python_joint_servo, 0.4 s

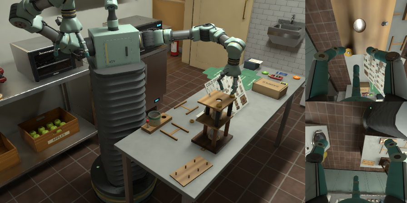R joints -29 134 68 100 -97 136 91, 364 -267 607, 0 0 -100, 0 100 0, 142, tips 0 -82 147, 71 41 147, -71 41 147. L joints 110 59 -114 70 -112 106 -155, 531 502 332, 0 0 -100, -65 -76 0, 59, tips 0 37 147, 33 -19 147, -33 -18 146. Torso joints 486. Base. Camera 1543 -372 1001, -80 33 -51, 38 92 -1
right.servo_j([-0.507, 2.333, 1.190, 1.750, -1.692, 2.373, 1.597])
right.gripper.move(0.142)
right.move_thumb(0.000, -0.082, 0.147)
right.move_index(0.071, 0.041, 0.147)
right.move_middle(-0.071, 0.041, 0.147)
left.servo_j([1.928, 1.023, -1.984, 1.216, -1.953, 1.855, -2.713])
left.gripper.move(0.059)
left.move_thumb(0.000, 0.037, 0.147)
left.move_index(0.033, -0.019, 0.147)
left.move_middle(-0.033, -0.018, 0.146)
torso.move(0.486)
base.move(0.000, 0.000, 0.000)

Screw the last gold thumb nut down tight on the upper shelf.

right.servo_j([-0.509, 2.334, 1.189, 1.747, -1.693, 2.372, 1.595])
left.servo_j([2.023, 1.260, -1.949, 1.752, -2.068, 1.948, -2.112])
